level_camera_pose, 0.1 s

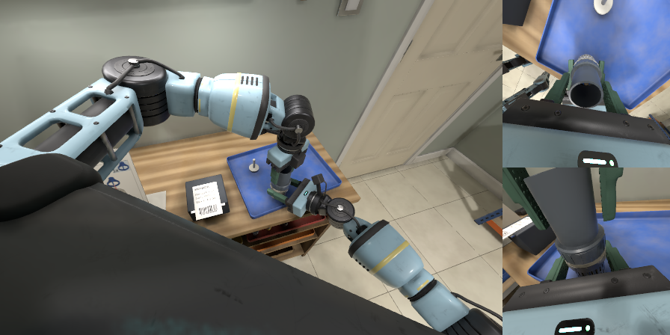R 86 537 350, -75 25 61, 63 0 78, 60. L 95 463 343, -1 100 0, 76 1 65, 60. Base. Head 23 52. Camera 585, 0 78 62, 100 0 0
R522634338425525561563500578060 L524616336499600500576501565060 B500500500 E500500

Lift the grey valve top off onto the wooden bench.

R521634338424525561563500578050 L524616336499600500598501520060
